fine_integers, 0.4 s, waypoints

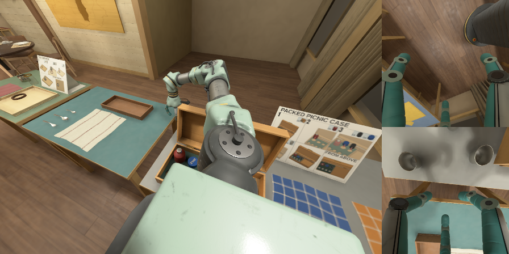R 409 -638 921, 0 0 -100, 40 92 0, 60, tips 0 -38 147, 32 19 147, -33 19 147. L 123 597 1196, 0 0 -100, 0 -100 0, 142, tips 0 82 147, 71 -41 147, -71 -41 147. Base. Head -67 46. Camera 57 -75 1480, 27 -64 -72, -92 -39 0
40865,-63812,92074,-6364,-30724,-44,5962,0,-3813,14679,3246,1885,14654,-3276,1878,14688,12338,59724,119637,31408,1,-25,14210,0,8202,14656,7109,-4106,14653,-7109,-4104,14653,0,0,0,-11664,7991

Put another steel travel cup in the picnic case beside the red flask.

34288,-73687,89971,-6362,-30745,36,5951,0,-3823,14677,3250,1898,14647,-3281,1891,14681,12324,59693,119654,31403,1,-27,14210,0,8202,14656,7110,-4106,14652,-7111,-4105,14652,-11,0,1,-11636,7984
